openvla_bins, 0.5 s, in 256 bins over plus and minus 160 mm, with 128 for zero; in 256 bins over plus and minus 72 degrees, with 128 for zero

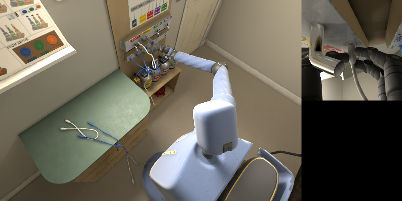R -97 -494 1314, -94 -7 -33, -26 77 58, 5, tips 0 -16 158, 15 14 161, -15 10 160. Base. Camera 1950, 5 -48 -88

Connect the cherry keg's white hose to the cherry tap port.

122 123 130 128 128 128 0 128 128 128 128 128 128 128 128 128 128 128 128
